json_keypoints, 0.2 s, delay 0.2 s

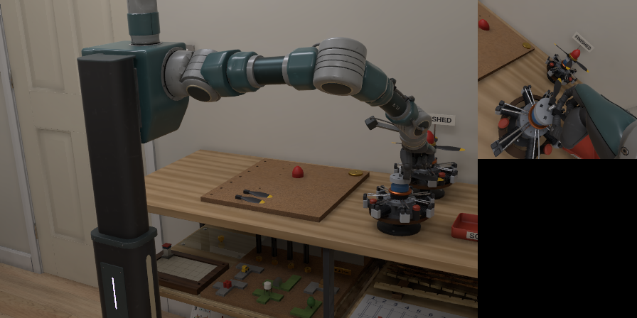R 408 -554 142, 4 5 -100, 100 4 4, 2, tips 17 34 106, 20 57 108, 7 45 63, -10 42 56, -22 41 51. Base. Camera -1106 -951 695, 82 49 -30, 50 -86 -5
{"arm": {"points": [403.5, -560.0, 261.6, 397.6, -554.4, 141.3, 419.3, -553.6, 142.3], "thumb": [17.2, 34.3, 105.9], "index": [19.6, 56.8, 108.4], "middle": [6.5, 45.4, 62.8], "ring": [-10.0, 42.5, 56.1], "little": [-21.6, 41.4, 50.9]}, "base": [0.0, 0.0, 0.000]}

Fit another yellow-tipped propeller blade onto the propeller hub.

{"arm": {"points": [403.0, -559.9, 261.5, 396.6, -554.4, 141.3, 419.2, -553.4, 142.3], "thumb": [17.4, 33.3, 105.9], "index": [19.5, 57.8, 108.4], "middle": [6.6, 44.6, 62.5], "ring": [-10.4, 42.0, 56.5], "little": [-21.0, 40.5, 51.6]}, "base": [0.0, -0.1, 0.000]}
